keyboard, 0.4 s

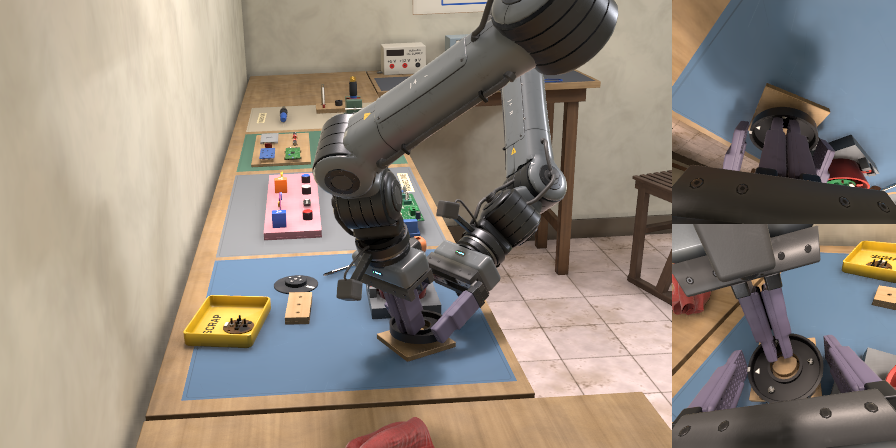R 95 508 1034, -70 50 -51, -58 0 81, 89. L 83 506 1018, 26 94 23, -67 0 74, 6. Base. Camera 544, -1 33 94, 100 4 0

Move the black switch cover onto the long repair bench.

L> z2
